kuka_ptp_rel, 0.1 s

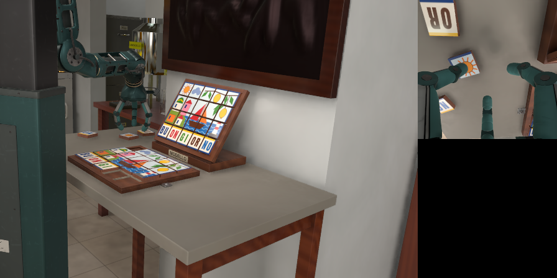R joints 23 -1 93 29 -63 132, 417 -92 861, 0 0 -100, -95 -32 0, 74, tips 0 -45 152, 39 23 152, -39 23 152. Torso joints 822. Base. Camera -957 -653 1195, 95 19 -24, 21 -97 6

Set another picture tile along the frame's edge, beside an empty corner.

PTP_REL {A1 -0.61, A2 4.57, A3 -6.01, A4 1.97, A5 -1.38, A6 -5.16}
GRIP(74.3)
